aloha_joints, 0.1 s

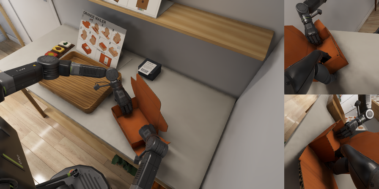R joints 41 29 -43 79 75 -58 -75, 544 -118 21, 37 7 -93, 0 100 7, 0, tips 15 44 121, 19 57 125, 4 53 125, -12 50 121, -27 49 109. L joints 69 28 -84 61 113 -61 -75, 526 108 23, 1 -2 -100, 8 100 -2, 38, tips 16 -24 124, 21 -77 125, 4 -77 125, -13 -89 121, -27 -88 109. Torso joints 307. Base. Camera 267 -421 894, 38 49 -78, 80 -60 1
[1.207, 0.489, -1.471, 1.060, 1.964, -1.062, -1.315, 0.39, 0.016, -0.024, 0.124, 0.021, -0.077, 0.125, 0.004, -0.077, 0.125, -0.013, -0.089, 0.121, -0.027, -0.088, 0.109, 0.719, 0.508, -0.746, 1.370, 1.313, -1.018, -1.308, 0.00, 0.015, 0.044, 0.121, 0.019, 0.057, 0.125, 0.004, 0.053, 0.125, -0.012, 0.050, 0.121, -0.027, 0.049, 0.109, 0.307, 0.000, 0.000, 0.000]

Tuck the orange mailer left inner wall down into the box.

[1.208, 0.482, -1.476, 1.039, 1.959, -1.068, -1.313, 0.27, 0.016, -0.031, 0.123, 0.021, -0.071, 0.125, 0.004, -0.072, 0.125, -0.013, -0.087, 0.121, -0.027, -0.090, 0.109, 0.710, 0.494, -0.760, 1.326, 1.310, -1.018, -1.330, 0.00, 0.020, 0.071, 0.107, 0.020, 0.035, 0.116, 0.005, 0.043, 0.120, -0.012, 0.046, 0.119, -0.027, 0.049, 0.109, 0.306, 0.000, 0.000, 0.000]
